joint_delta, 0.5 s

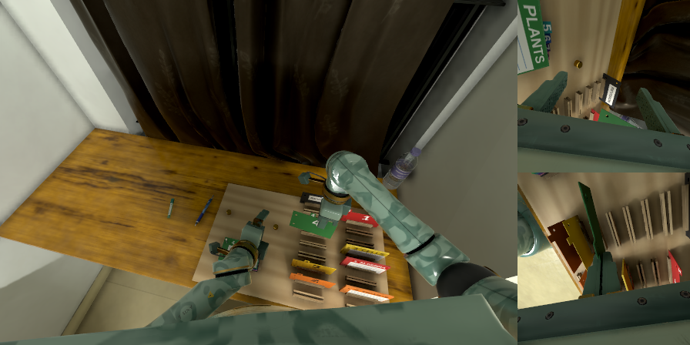R joints 18 25 -30 97 86 -130 14, 356 -210 931, -16 8 -98, 89 -41 -18, 1. L joints 0 7 -51 90 -17 -43 -37, 370 -37 893, 71 -37 -60, 55 -25 80, 96. Torso joints 512. Base. Camera 96 -7 1541, 60 -5 -80, -9 -100 0

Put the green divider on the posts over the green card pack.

R591390475350530475562499 L421421601436014779662500
